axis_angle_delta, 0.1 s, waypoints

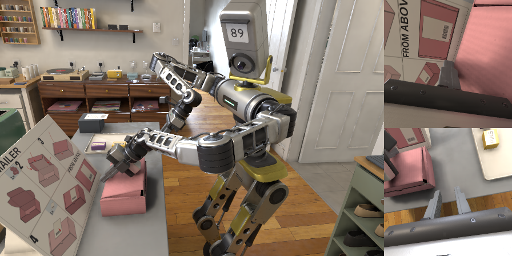R 372 -79 138, 60 -11 -80, -18 -98 0, 28. L 598 50 73, 72 -14 -68, -67 13 -74, 0. Base. Camera 569 800 574, -33 -86 -40, -94 34 4

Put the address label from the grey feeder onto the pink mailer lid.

right position: -0.7 -1.9 0.4; rotation: 0.20 0.97 -0.16 2.0
left position: 0.0 0.0 0.2; rotation: -0.19 -0.98 0.00 10.6
base: 0.0 0.0 0.0
